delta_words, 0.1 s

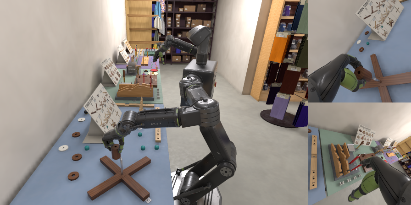R 46 398 1714, 0 100 0, -69 0 72, 96, tips 15 -12 123, 21 106 124, 4 106 125, -13 107 122, -28 104 102. L -172 584 747, 0 100 3, 87 2 -50, 33, tips 15 -23 124, 24 -71 125, 5 -69 125, -10 -43 56, -22 -42 51. Base. Camera 772, 1 42 91, 100 -1 0

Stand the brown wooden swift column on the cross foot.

R right 0 tipaway 0t500500500 L right 0 close 15t504461483i497524492m500520492r500500500l500500500
